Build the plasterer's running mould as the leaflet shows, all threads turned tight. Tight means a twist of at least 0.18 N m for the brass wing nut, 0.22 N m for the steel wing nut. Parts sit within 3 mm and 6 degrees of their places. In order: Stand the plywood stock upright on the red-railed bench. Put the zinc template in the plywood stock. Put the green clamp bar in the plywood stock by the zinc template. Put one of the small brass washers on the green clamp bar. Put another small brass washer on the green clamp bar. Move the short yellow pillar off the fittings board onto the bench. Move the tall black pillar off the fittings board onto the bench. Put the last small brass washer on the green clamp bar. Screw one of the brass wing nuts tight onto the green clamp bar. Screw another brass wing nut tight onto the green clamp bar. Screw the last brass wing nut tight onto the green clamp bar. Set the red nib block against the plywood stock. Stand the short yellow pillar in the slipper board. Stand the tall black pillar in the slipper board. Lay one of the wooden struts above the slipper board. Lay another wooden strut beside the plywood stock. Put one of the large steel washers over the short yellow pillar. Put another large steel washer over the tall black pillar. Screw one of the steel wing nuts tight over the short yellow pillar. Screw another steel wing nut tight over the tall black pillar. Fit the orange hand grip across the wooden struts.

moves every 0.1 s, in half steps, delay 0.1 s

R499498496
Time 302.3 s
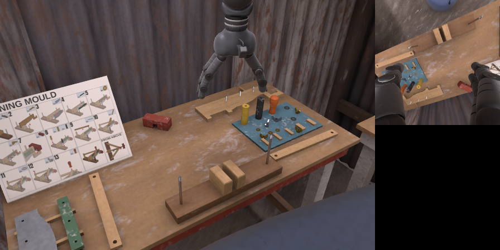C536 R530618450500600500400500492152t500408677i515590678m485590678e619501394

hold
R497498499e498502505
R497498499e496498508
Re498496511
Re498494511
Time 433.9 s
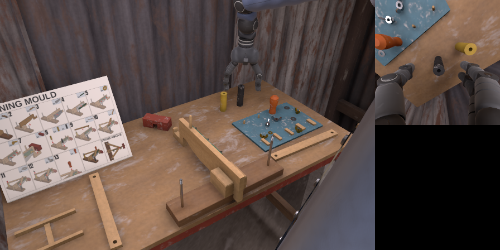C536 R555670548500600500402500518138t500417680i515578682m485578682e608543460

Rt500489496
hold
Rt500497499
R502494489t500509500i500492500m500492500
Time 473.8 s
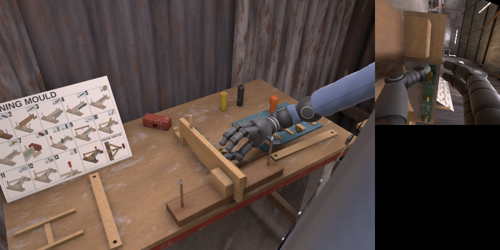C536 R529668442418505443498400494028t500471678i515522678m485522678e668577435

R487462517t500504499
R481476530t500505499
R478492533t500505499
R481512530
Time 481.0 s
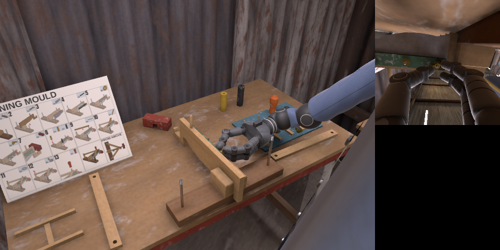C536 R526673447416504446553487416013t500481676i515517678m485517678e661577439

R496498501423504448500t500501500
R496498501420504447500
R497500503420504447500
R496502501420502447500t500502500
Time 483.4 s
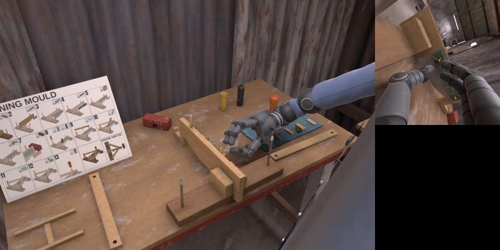C536 R537675457419521446461411525011t500482676i515516678m485517678e669578434

R530490532532492476500t500501500e501442515
R530492532535490473500m500499500e498450513
R531492536540486469500e493458515
R532490538545482463500e488456515
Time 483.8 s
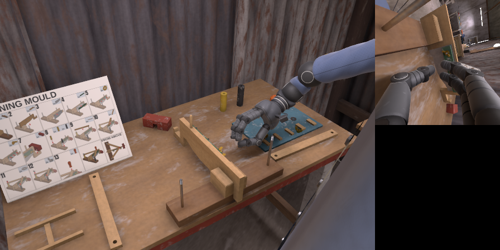C536 R545675465430550449443418498010t500483676i515516678m485516678e671567436

R532490538546480461500e478450522
R532490538545478459500
R531490540546474456500
R535494545549470451500
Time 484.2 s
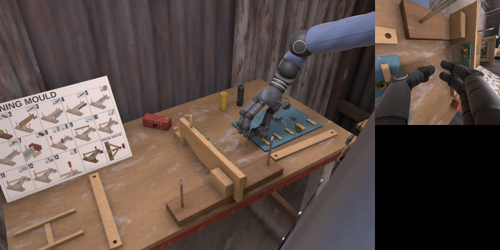C536 R552675473453579460427440468010t500483676i515516678m485516678e667556440

R538498550548468450500
R542504553544468449500i500499500e425466541
R538512548535472454500e421474540
R527520535524480466500e438488528
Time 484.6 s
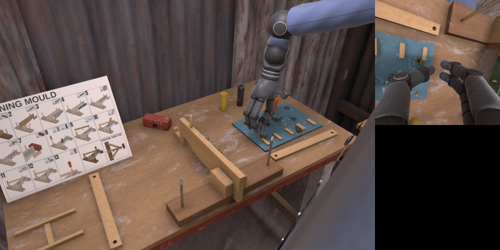C536 R562677485490598481424480438010t500483676i515516678m485516678e655549447

R515522520514488480500
R506512506507494491500
hold
R499496496501500497500
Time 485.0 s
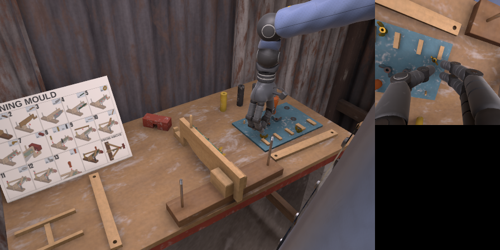C536 R565680488499599487426491433010t500483676i515515678m485516678e650549449

R497496497
hold
hold
R500516500503518501500
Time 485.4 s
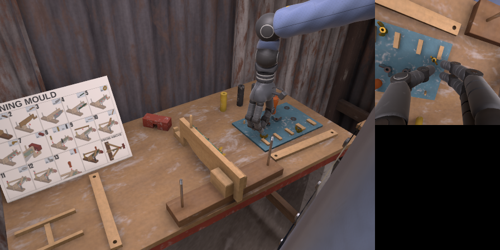C536 R564680488500599487426491433010t500483676i515515678m485516678e649549450

R501534504503534503500t500503499i500498499m500498499
R503536501t500506498i500496499m500496499
R499526498t500500501i500499501m500499501
R499514496500498500500t500500501i500500501m500500501
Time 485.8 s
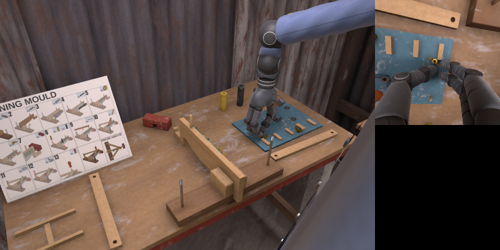C536 R565688488497599488417491444005t500486676i515513678m485514678e650553449

R499502496t500500501i500499501m500499501
Rt500504500i500495500m500495500
hold
Rt500504500i500495500m500495500
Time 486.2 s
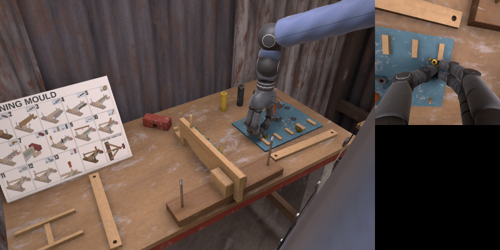C536 R564688488497599488418491444000t500489676i515512679m485510678e650553449

Rt500499500i500498499m500499500
Rt500502499i500496498m500499499
Rt500504498i500494497m500497498
Rt500505498
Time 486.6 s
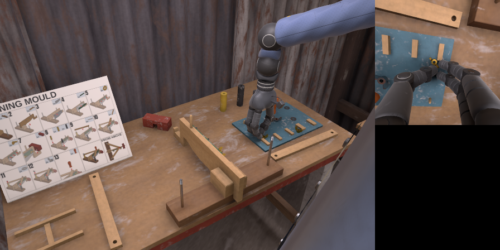C536 R564688488497599488418491444000t500491675i515510678m485507677e650553449

Rt500503499i500495498
Rt500500501i500496499m500500501
R499494496i500497499
R499480496
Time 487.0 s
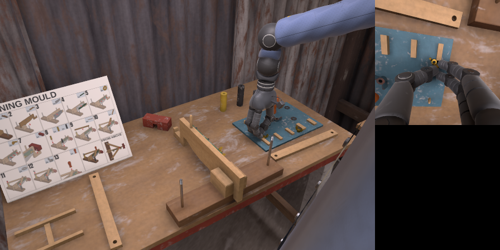C536 R565688488497599488418491444000t500491676i515510678m485507677e650553449

R499462498t500502499i500497499m500499500
R497448497498498505500e513482495
R490444495490494514500e515480495
R468448492479488531500
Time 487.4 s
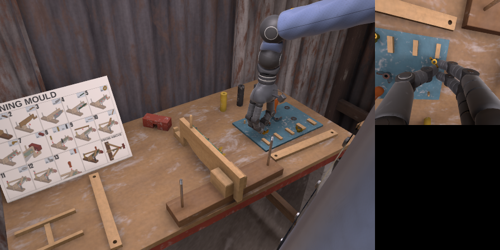C536 R563679488493599485419485443000t500491676i515509678m485507678e653549448

R445458489468482549500t500503499i500497499m500499499
R433470485464480561500i500496499m500498499
R431476484465480569500t500504498
R434486480466482573500t500504498i500495498m500498499
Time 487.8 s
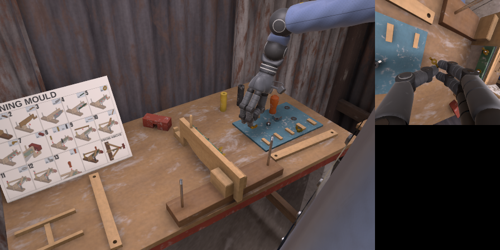C536 R549672485459582459443442442000t500491676i515509678m485506677e655554446

R436492475469486574500t500505498m500497499e481564500
R442496472474490570500i500494498e480566498
R448498471478492565500i500495498
R452500472480496558500t500505498
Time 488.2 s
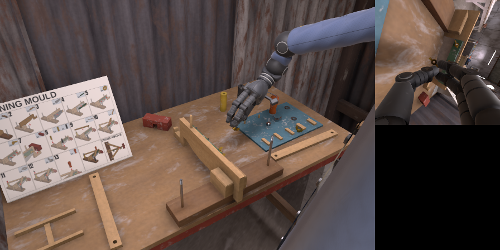C536 R536670480432543441485413453000t500492676i515509678m485505677e652567446

R452502470482500553500e485590486
R454504470485502548500e487590481
R455502469487502543500e486592477
R457504468491502535500
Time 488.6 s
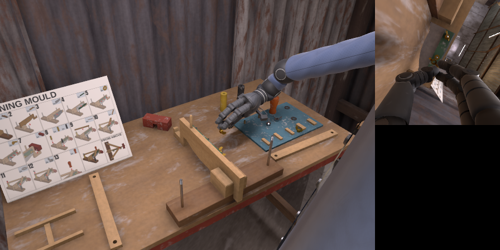C536 R525669474423511437517409463000t500492676i515509678m485505677e649583443

R466502474493504523500
R479500482
hold
R499498498t500504499i500496499m500499500
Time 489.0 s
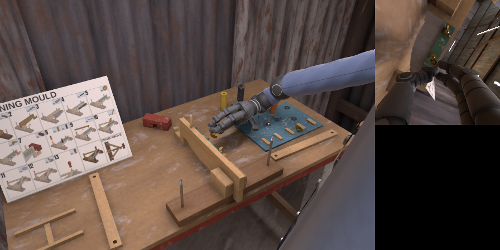C536 R520670471421501438526410465000t500492676i515509678m485505677e648592440

Rt500502499i500498499m500501500
R498498494
R497502486499500503500i500497499
R495506480t500502499
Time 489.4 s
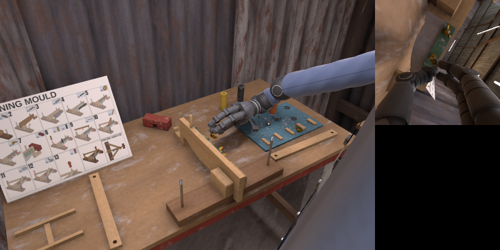C536 R520670470421500439527410465000t500492676i515509678m485507677e648593440

R490504482498502501500m500499500
R487498487
R488496489500500500500
R489496491
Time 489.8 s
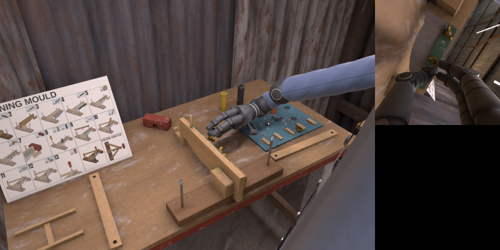C536 R518671468421500439527410466000t500492676i515509678m485506677e648595439

R492498494
R496498495
R498498494
R497496492
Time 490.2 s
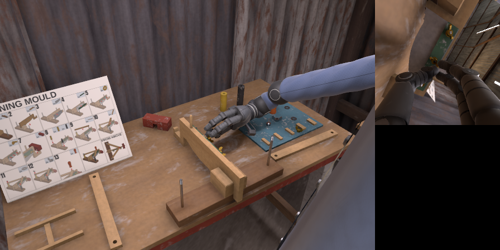C536 R517671467421500439527410466000t500492676i515509678m485506677e648595439

R498494494
R497494497
hold
R495496498
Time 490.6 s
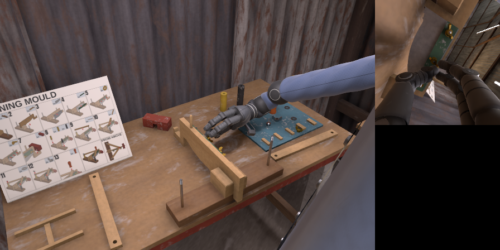C536 R516671467421500439527410466000t500492676i515509678m485506677e648595439

R495498498
hold
R499500496
R498500494
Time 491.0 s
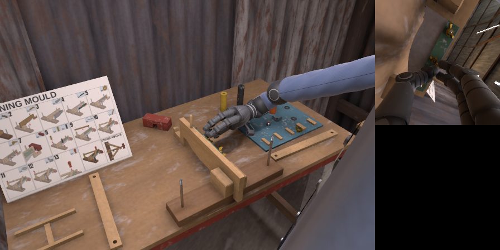C536 R516671467421500439527410466000t500492676i515509679m485506677e648595439

R495498493
R495496493
Rt500503499i500496499
R499496496i500495498m500498499
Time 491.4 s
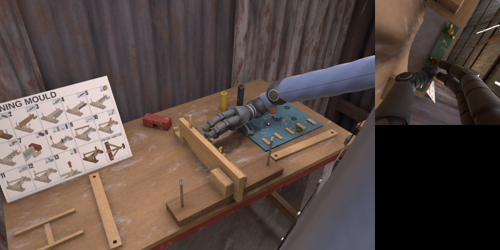C536 R515671467421500439527410466000t500492675i515509678m485506677e648595439

Rt500504498m500497499
Rt500505498
Rt500503499i500497499m500498500
Rt500501500i500499500m500501500
Rt500499500i500501500m500502500
Rt500497500i500503500m500503500
Rt500496500i500504500m500504500
Rt500494500i500506500m500506500
Rt500487501i500511500m500513501
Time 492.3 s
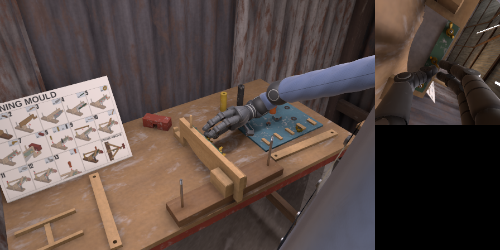C536 R515671467421500439527410466001t500488676i515513679m485510677e648595439

Rm500512501
hold
hold
hold
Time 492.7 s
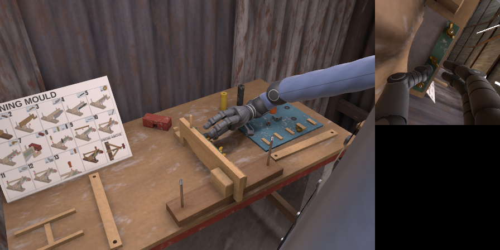C536 R515671467421500439527410466023t500476677i515522679m485522678e648595439

Rm500501500
R502500493
R511510482502502499500
R519516470502506499500
R525508462501508497500
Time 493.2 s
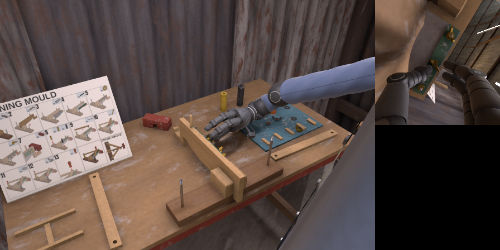C536 R517673464420500440526410465023t500476677i515522679m485522678e651596437

R524494460501510497500
R517480464501510497500
R510470473501508497500
R502460487
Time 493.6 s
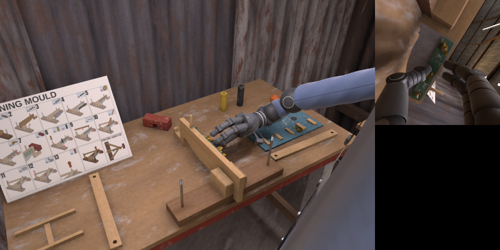C536 R521671457416503446521410462026t500474677i515522679m485522678e663595431

R496458499
R489462517t500503499
R484474527
R479490531t500502499
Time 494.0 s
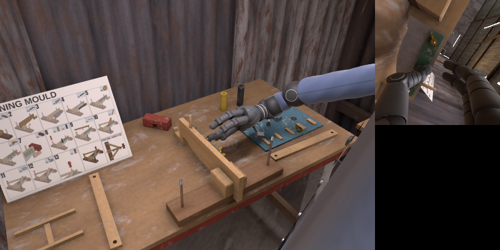C536 R519664460416503446521410462022t500477676i515522679m485522678e664593432

R479508531
R483524523
R489536510t500497501
R499538496t500496502
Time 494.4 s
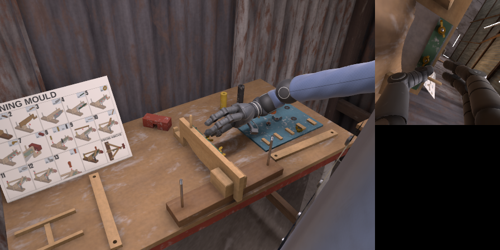C536 R516669465416503446521410462020t500480675i515522679m485522678e657596434

R508534480t500495502
R517524469t500495502
R520508461500502500500t500496501
R520488461
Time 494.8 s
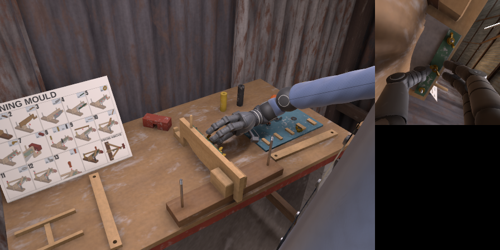C536 R519674461416503447521410462026t500473678i515522679m485522678e660598432

R516474467
R509462482t500503499
R500458494e510478505
R493460509t500505499e499482509
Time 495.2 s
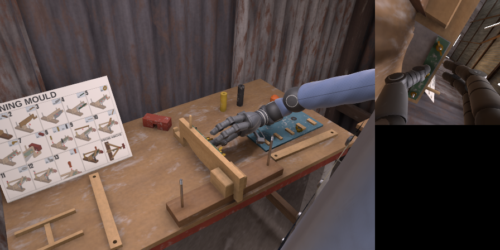C536 R521668457415503447521410462028t500472678i515522679m485522678e665594430

R486468522t500505499
R479484531t500504499
R478500533t500502499
R480518528
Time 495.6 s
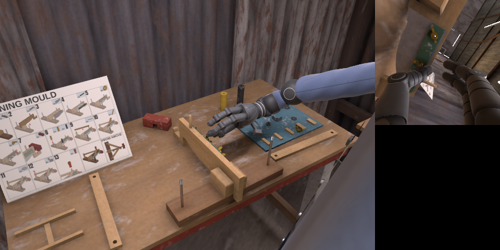C536 R517665464415502447521410462020t500480675i515523679m485522678e661593433

R485530518t500498501
R496538501t500496501
R504536486t500495501
R512528473t500495501
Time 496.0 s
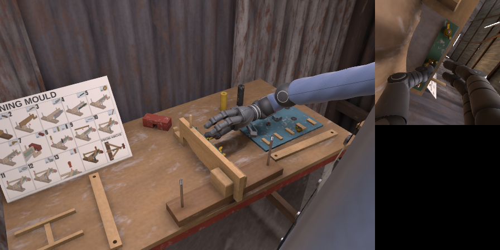C536 R516671464416502447521410462021t500478676i515523679m485522678e657597434

R519516464t500496501
R520498461t500497501
R517480464
R512466475t500501500
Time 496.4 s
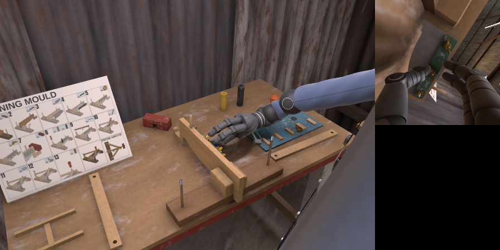C536 R520672457415503447521410462028t500472677i515523679m485522678e663596431

R505458490t500503500
R495458504t500505499
R489464517
R482478527t500505499
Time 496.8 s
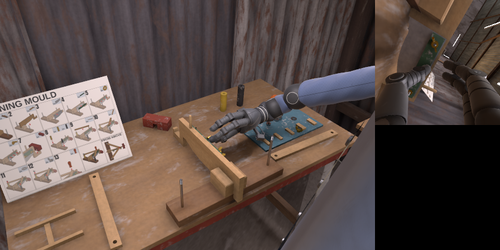C536 R520665458415503447521410462025t500475677i515523679m485522678e665593431

R478492533t500503499
R478512529
R484526522
R491536510t500497501
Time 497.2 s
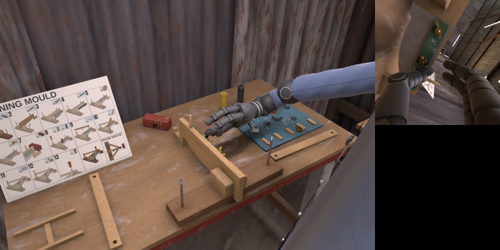C536 R516667465416502447521410462019t500481675i515523679m485522678e659595434

R500538494t500495502
R509532478
R516522467t500494502
R520506461
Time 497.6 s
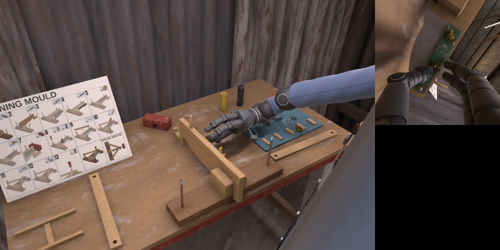C536 R518674461415502447521410462026t500474677i515523679m485522678e658598433

R520488461
R517472469t500501499
R509462482t500503499
R499458496
